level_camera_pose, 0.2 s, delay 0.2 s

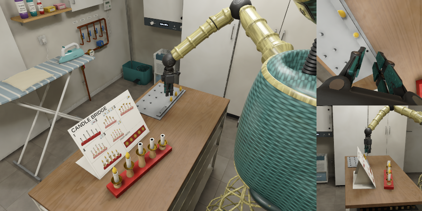R 61 799 1223, 0 100 0, 20 0 -98, 30. Base. Camera 947, -1 60 80, 100 1 0
R515700556500600500520500402030 B500500500

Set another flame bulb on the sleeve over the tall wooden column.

R521707572500600500536500407030
